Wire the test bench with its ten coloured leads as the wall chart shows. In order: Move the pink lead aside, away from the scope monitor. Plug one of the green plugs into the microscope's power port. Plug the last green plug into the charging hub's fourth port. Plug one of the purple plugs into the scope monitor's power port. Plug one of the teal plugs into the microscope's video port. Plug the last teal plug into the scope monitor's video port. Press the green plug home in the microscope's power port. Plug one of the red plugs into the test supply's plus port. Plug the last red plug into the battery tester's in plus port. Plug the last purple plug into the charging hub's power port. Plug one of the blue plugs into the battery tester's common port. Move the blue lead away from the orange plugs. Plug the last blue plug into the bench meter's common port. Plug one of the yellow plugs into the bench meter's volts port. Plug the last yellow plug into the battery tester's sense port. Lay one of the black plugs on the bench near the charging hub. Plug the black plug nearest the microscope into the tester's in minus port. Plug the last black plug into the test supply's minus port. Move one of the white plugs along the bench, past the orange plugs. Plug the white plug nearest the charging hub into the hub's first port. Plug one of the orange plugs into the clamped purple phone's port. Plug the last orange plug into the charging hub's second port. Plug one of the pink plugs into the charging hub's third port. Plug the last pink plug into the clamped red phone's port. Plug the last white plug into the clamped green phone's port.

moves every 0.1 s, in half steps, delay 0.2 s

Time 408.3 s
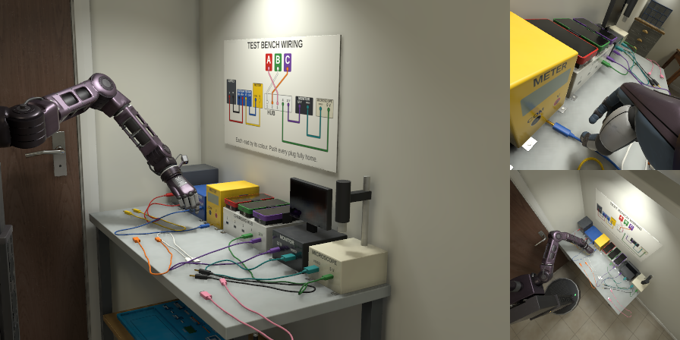C511 R456616686524595518560500420007t513524603i513552604m505536561r492534555l482533550e384525690

Rt499497501i499504501m500500501r500500501l500500501
hold
R507510505t500497501
R521528515
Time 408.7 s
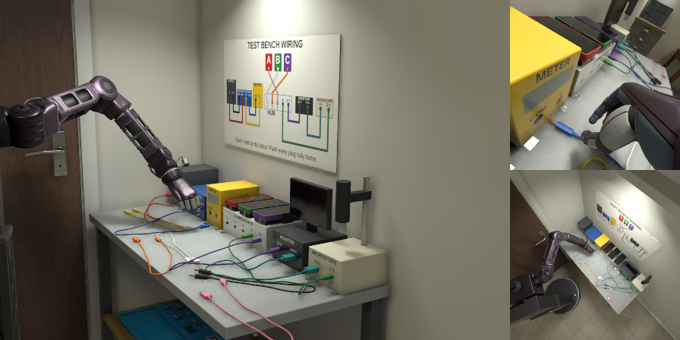C511 R456617686525595518560500420005t513526603i513551604m505536561r492534555l482533549e384527691

R525540518
R518542513i500501500
R507534505
R500526500
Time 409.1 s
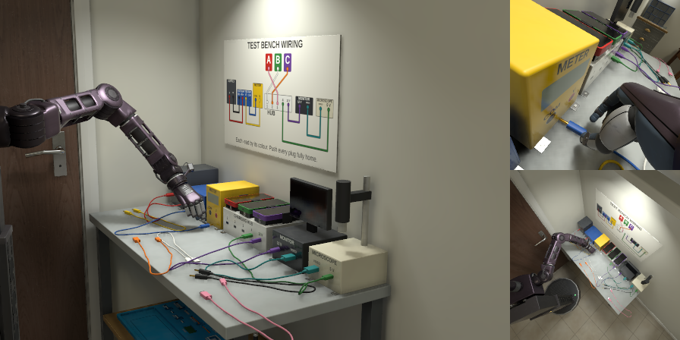C511 R460622688525595518560500420009t513523604i513555605m505536562r492534556l482533550e388532690

R498516500502500500500
hold
hold
Rt499499500
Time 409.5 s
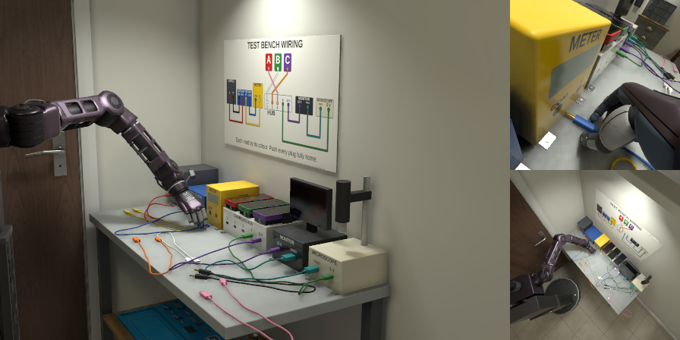C511 R461627689525595519560500420010t513524604i513555605m505536562r492534556l482533550e389538690

Rt499504500i500496500
hold
Ri500496500
R500506498t500505500i501495500
Rt500505500i501496500
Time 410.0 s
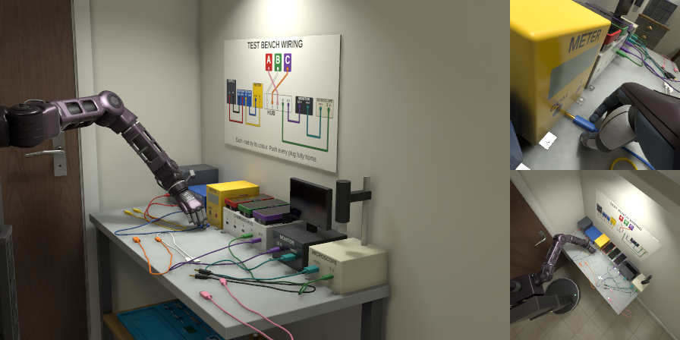C511 R461627689525595519560501420007t513524605i513553605m505536562r492534556l482533550e390538690

Rt499506500i500495500
R502506498t499507499i500495500
Rt499508499i500495500
Rt499506498i500497499
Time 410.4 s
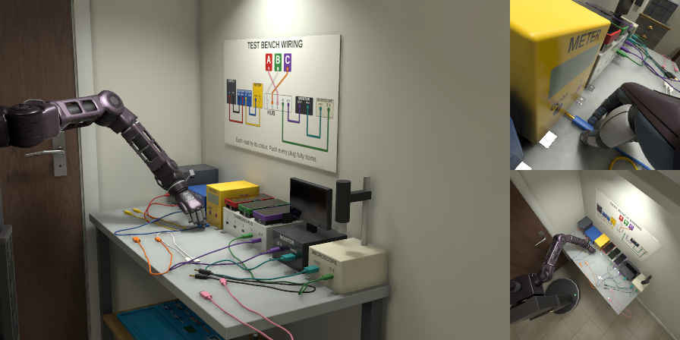C511 R461627690525595520560501420004t513526606i513548606m505536562r492534556l482533550e390538690

Rt500511497i501493497m500500499r500500499l501500499
Rt501515495i502490495m500500497r500500497l501500498
Rt501517495i502489496
Ri502490496m500500497r500500497l501500498
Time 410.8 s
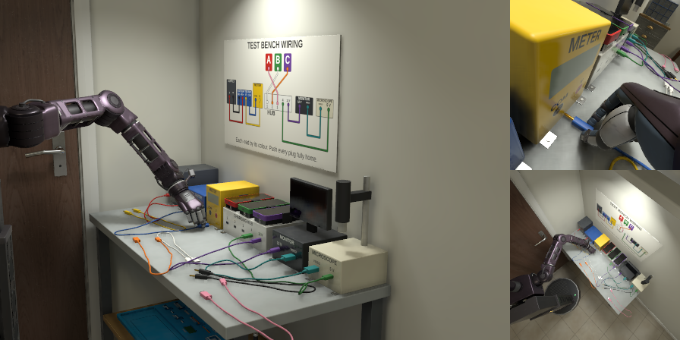C511 R461627690524595520560501420003t513526605i514546606m505536562r492534555l482533550e390537690

Rm500500497l500500498
Rr500500498l500500498
Rm500500497r500500498l500500498
hold
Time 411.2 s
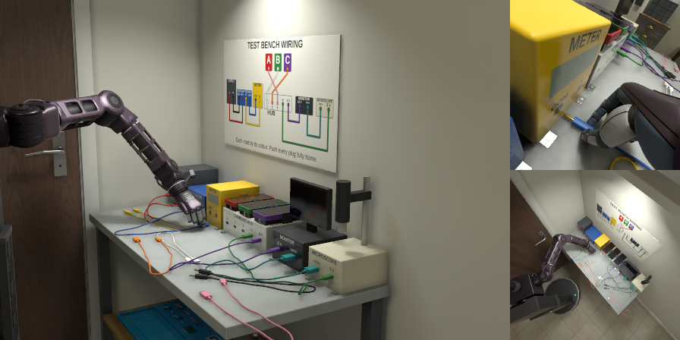C511 R461627690524595520560501420002t513527605i514545605m506537558r492533552l483533547e390537690

Rt501519494i501488495m500500498r500500498l500500498
Rt502524491i503483492m500500498
Rt502525490r500501498l500501498
R497500496500502500500i503482491m500501498
R491492497
R486482500502504502500
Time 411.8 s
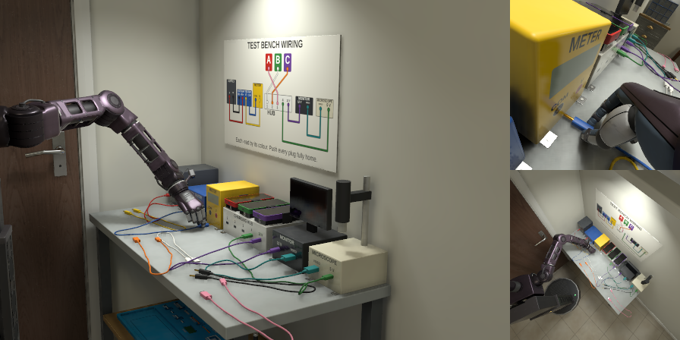C511 R461627690524595520560501420001t513527605i514545605m506537554r492534549l482533544e390538690

R482472503505504503500t503517494i501486494r499501499l500501499
R481470505507506503500t504511497i499490496
R483472509507508503500t506511497
R487474508505508503500r500501499
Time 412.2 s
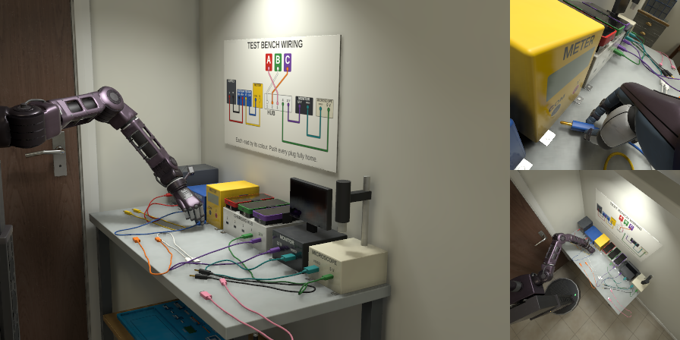C511 R459625690524595521558504419000t510529604i516546605m506538553r492534548l482534543e389533690

R489480508505506503500i502490497
R492488503
Rt501511496
hold
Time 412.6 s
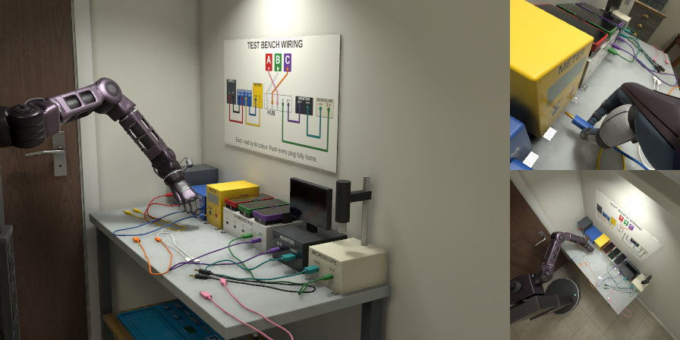C511 R456620692522595523554508416001t515528605i513547606m506538553r492536547l482535542e388527689

hold
R502498502500496502500t500510497i502488495
R505498503500490502500
R505498505500486502500
